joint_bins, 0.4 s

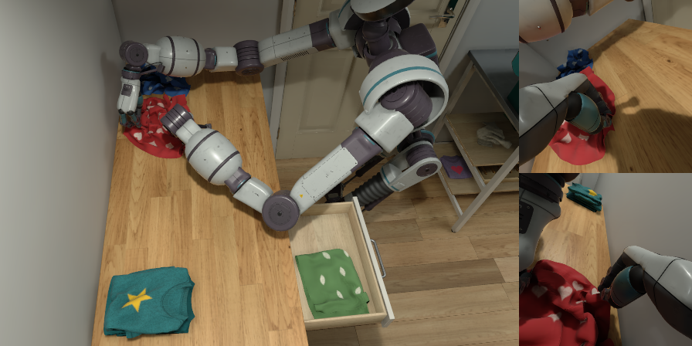R joints 86 12 -30 61 61 -85 -46, 913 -49 892, -1 -1 -100, 34 94 -1, 0, tips 20 49 152, 31 59 154, 4 61 153. L joints 73 22 -44 91 70 -81 -40, 727 -21 824, 0 0 -100, -7 100 0, 0, tips 21 -48 153, 29 -67 155, 7 -58 151. Torso joints 424. Base. Camera 595 1064 2019, -9 -61 -79, -100 7 5

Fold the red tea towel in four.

129 128 128 129 128 126 130 0 128 128 128 128 128 128 128 128 128 131 129 130 136 128 124 139 0 128 128 128 128 128 128 128 128 128 128 128 128 128
